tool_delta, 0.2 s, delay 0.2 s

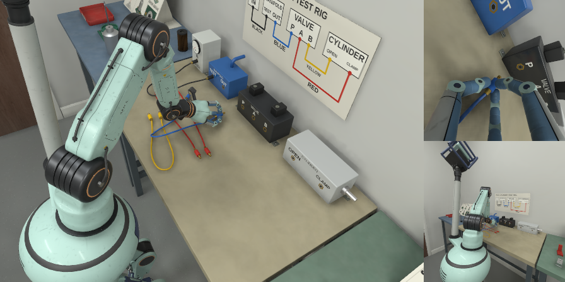R 46 893 989, 71 54 46, 70 -41 -58, 12, tips 0 -16 145, 9 5 143, -13 9 145. Base. Camera 924, 2 73 68, 100 -2 0

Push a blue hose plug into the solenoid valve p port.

R518510485493513500501t500501500i503501502m500498500 B500500500
